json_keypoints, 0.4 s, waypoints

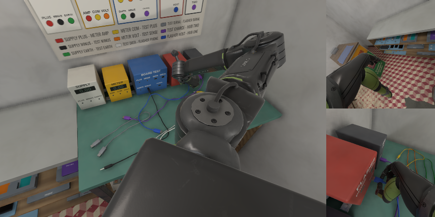R 190 -718 27, 32 -28 -91, -72 -69 -4, 4, tips 18 33 106, 18 59 108, 6 46 63, -10 44 55, -22 42 51. L 331 325 259, 0 0 -100, -100 0 0, 96, tips 15 12 123, 21 -106 124, 4 -106 125, -13 -107 122, -28 -104 102. Base. Head -67 50. Camera 50 -72 575, 26 -60 -76, -92 -39 0
{"right": {"points": [151.2, -684.4, 135.4, 198.3, -709.1, 27.2, 180.9, -725.9, 26.1], "thumb": [18.0, 33.3, 106.0], "index": [18.1, 59.3, 107.9], "middle": [6.3, 45.6, 62.6], "ring": [-10.3, 43.9, 55.1], "little": [-21.9, 42.2, 50.7]}, "left": {"points": [331.0, 325.7, 379.1, 272.8, 325.5, 259.2, 388.8, 325.4, 259.0], "thumb": [15.0, 12.0, 123.1], "index": [21.1, -105.7, 124.2], "middle": [4.0, -106.2, 125.3], "ring": [-12.5, -106.9, 121.5], "little": [-28.1, -104.4, 102.2]}, "base": [0.0, 0.0, 0.000], "head": [-1.166, 0.864]}

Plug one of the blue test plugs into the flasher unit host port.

{"right": {"points": [156.5, -688.2, 135.2, 202.2, -714.7, 27.0, 187.8, -728.5, 26.2], "thumb": [18.3, 41.4, 102.0], "index": [20.6, 48.3, 100.9], "middle": [6.3, 45.6, 62.7], "ring": [-10.7, 43.4, 55.4], "little": [-21.3, 42.2, 51.1]}, "left": {"points": [330.8, 326.2, 379.1, 272.5, 325.9, 259.2, 388.5, 325.8, 259.0]}, "base": [0.1, 0.0, 0.000]}
